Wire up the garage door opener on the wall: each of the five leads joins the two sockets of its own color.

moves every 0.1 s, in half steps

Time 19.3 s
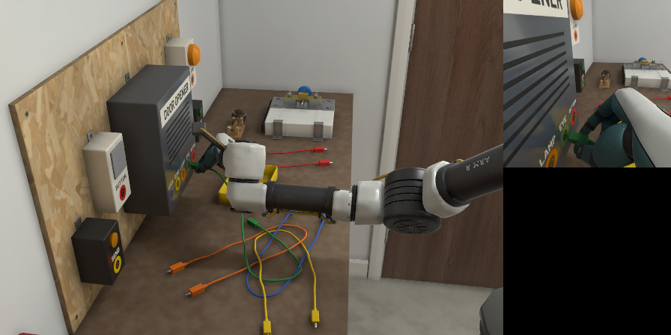C529 R467641512439571537526474593002t515534624i516557625m506545564r490542557l478542552e564622442

Rt502518494i503483493
R497494498t503525490i504476489
R494494498499498497500t503527489i505474488
R491494499499492494500i505474487r500500499
R489494498498488492500
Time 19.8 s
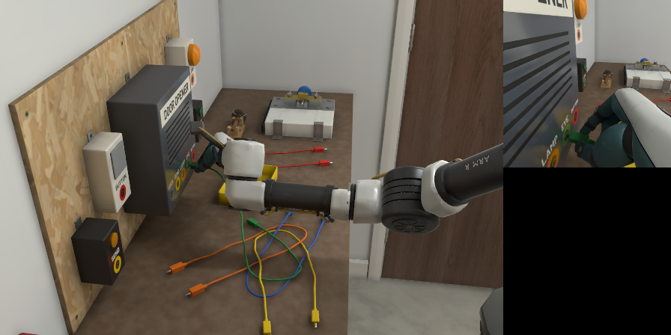C529 R466641512440572535523474594001t515535624i516557625m506545563r490543556l478542551e563622442

R491492496498488492500
R487494494499490494500
R485496494499494497500
R481498492
R480500491
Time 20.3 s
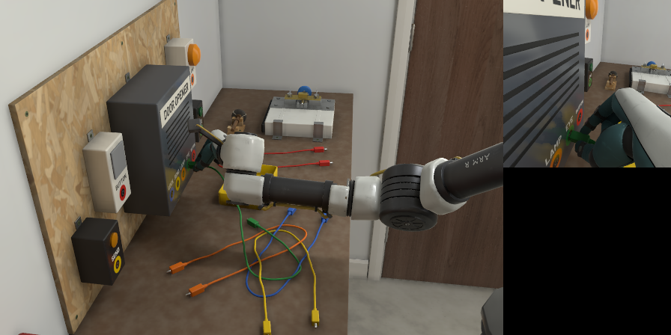C529 R465640512442575532518473595000t515536624i516558625m506545563r490543556l478542551e562621442

R480502491
R480502491t505524490
R481500489
hold
Rt504523490
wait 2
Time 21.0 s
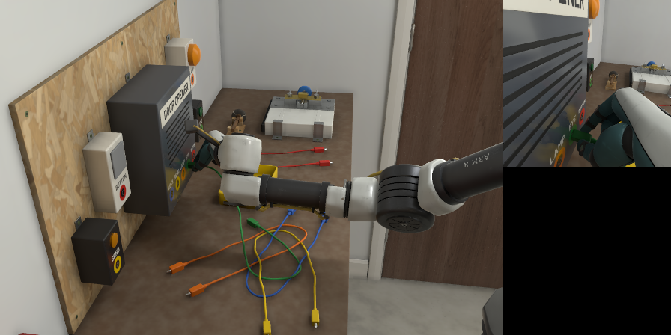C529 R464640512442575532518473595000t513538623i515560626m506545563r490543556l478542551e560620441

R490500490t504517493i504477491
R495500489t501506499i501492498
R501500488t501498500i500501500
R505498489t500496500i499502499
R520486485t500493500i500502499
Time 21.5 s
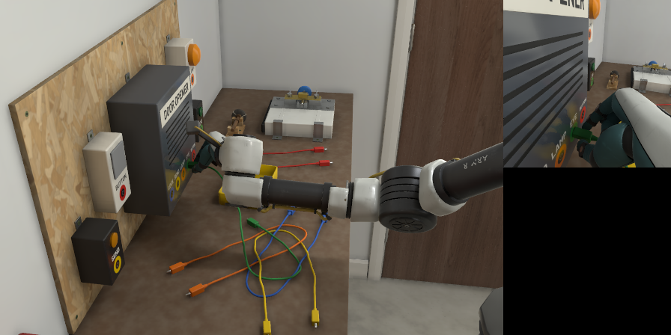C529 R464640511441575531517474595005t513536623i515567627m506545563r490543556l478542551e562621442

R539470478498500499500t501491501i500501498m500498503r500498504l501499504
R563458465494506501500m500497505r500499504l500499503
R581460454491516503500i500499499m500499507r500498507l501498506
R594484441481536506500t501498501m500500504l500500503
R600512433474556509500m500500503r500499505l500500503
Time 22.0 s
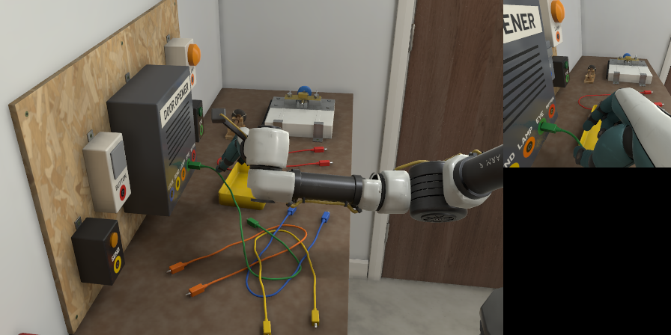C529 R482634501444576534533483593012t514528624i515567625m507543570r490540563l478540557e577622449

R598542429472568510500m500500502r500500502l500500502
R590560433475570507500m500500502r500500502
R572572445482560505500i500499501m500500502
R554576460489546502500m500500502l501500501
R533570477493528500500i500499500
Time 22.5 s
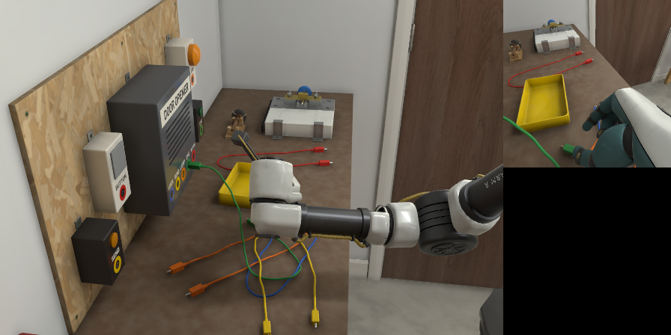C529 R501651488459579545573499568012t515528625i515567626m507542572r490540566l479540559e578631438

R518556488496514499500m500501501
R506532495m500501501l500499501
R502510497500502500500
Rm499501501
hold
hold
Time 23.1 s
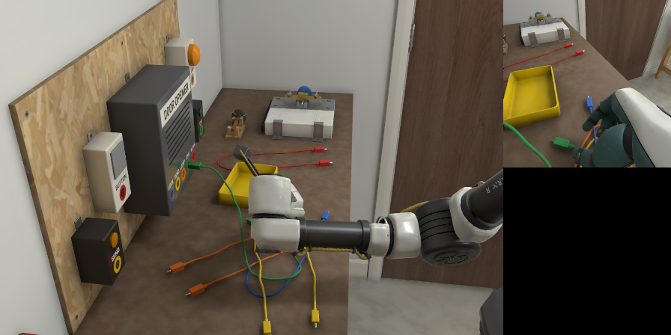C529 R502657487461580546576500565012t515528625i515566625m506543574r490540566l478539560e578634435

R492504509
R484512520
R479520527
R480524525
R482528519500498500500
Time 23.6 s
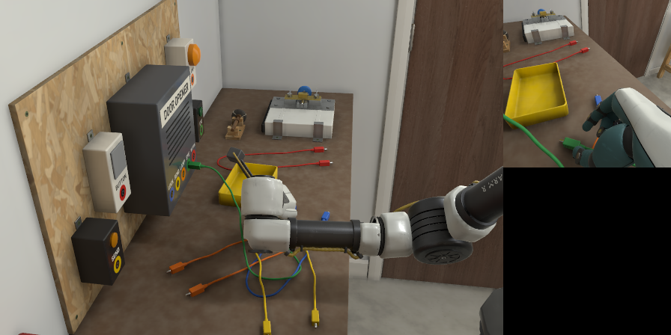C529 R498661492461580546576500565012t515528625i515566625m506543574r490540566l478539560e575633434

R488530514
R493526507
R498520503
R500514500
R501510498
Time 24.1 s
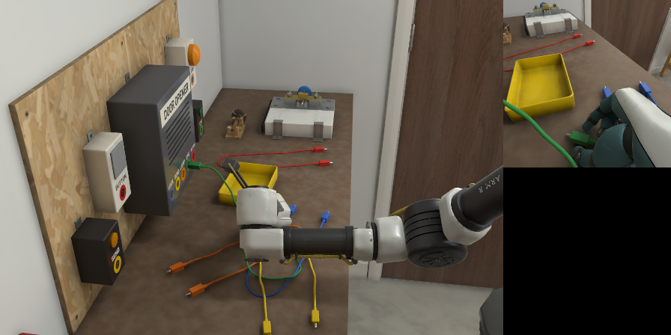C529 R496668494461580546576500565012t515528625i515566625m506543574r490540566l478539560e572633433

R501504498
R501500498
Rt500499500
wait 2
Rt499505500i500496500
hold
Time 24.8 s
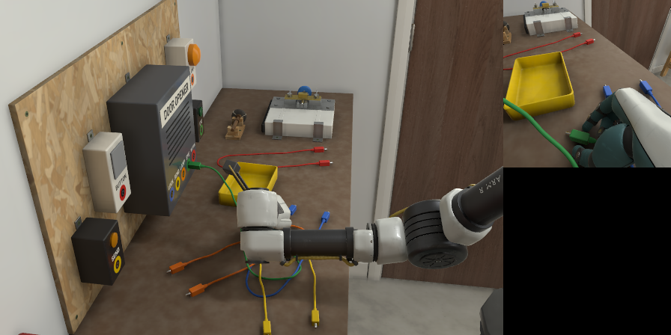C529 R496668494460580545576500566010t516529625i515565625m506543574r490540566l478539560e572633432

Ri500495500
Rt499505500i500495500
Rt499505500i501495500
Rt499505500i501495500
Rt499503499i500498500
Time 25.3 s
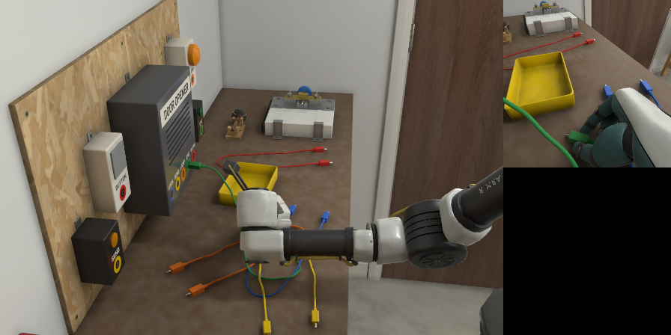C529 R496668494460580546576500566003t516533625i516559626m506544574r490540566l478539560e572633432

Rt499506498i500495498l500500499
Rt499510496i501491496m500500497r500500497l501500497
Rt500513496i502489496
Rm500500497r500500497l501501497
Rm500500497r500500497l501501497
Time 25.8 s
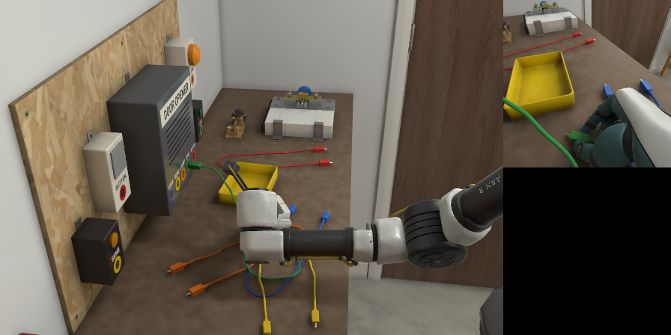C529 R496669495460580546576500565001t517535624i516558625m506544571r490540563l479539556e572633432

Rm500500497r500500497
Rm500500497r500500497l500500498
Rm500500497r500500497l500500498
R501496498t500513495i502487495m500500497l500500498
R501488498t500515495i502486495m500500497r500501498l500501498
R503478499i502485495m500500497
R503458502t500511497i502490497m500500497r500501498l500501499
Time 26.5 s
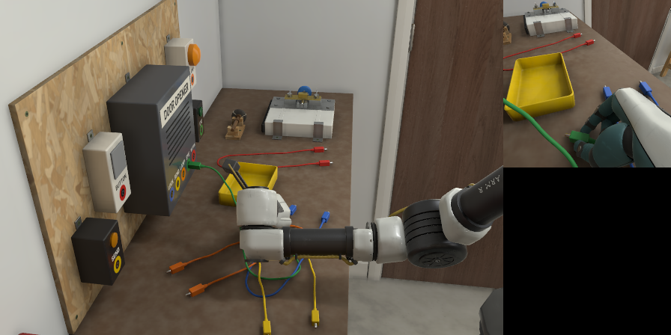C529 R496667495461580545576500565001t516535624i516558625m506544565r490541558l479540552e572633433

R505440506t500506498i501494498m500501498r499501499l500501499
R510422517501500498500t500507498r499502499
R519414532504498498500
R530412555508494496500m500499501r500501500l500500501
R540420576512490494500
